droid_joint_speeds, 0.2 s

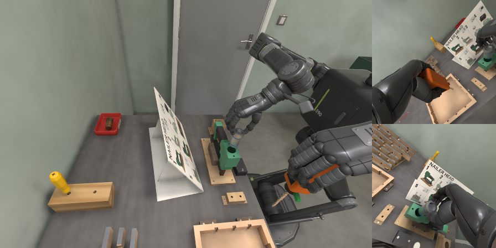R joints 111 2 -88 90 -109 88 -97, 467 117 292, 1 0 -100, 100 9 1, 29, tips 15 23 124, 21 69 125, 4 66 125, -13 62 122, -28 64 109. L joints 104 67 -53 106 86 -103 31, 422 348 417, -1 0 -100, -100 9 1, 36, tips 15 -21 125, 22 -71 125, 4 -72 126, -12 -65 122, -28 -68 109. Torso joints 285. Base. Camera 678 519 675, -5 -74 -67, -100 -1 8

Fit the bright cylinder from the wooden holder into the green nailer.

[-0.11, -0.01, -0.11, 0.07, -0.13, -0.08, 0.12, 0.86, 0.004, 0.019, -0.005, 0.003, -0.010, -0.001, 0.000, 0.000, 0.000, 0.000, 0.000, 0.000, 0.000, 0.000, 0.000, 0.00, 0.01, 0.00, 0.00, 0.00, 0.01, -0.01, 0.79, 0.006, -0.005, -0.005, 0.000, 0.000, 0.000, -0.001, -0.004, -0.005, 0.000, 0.000, 0.000, 0.000, 0.000, 0.000, 0.000, 0.000, 0.000, 0.00]
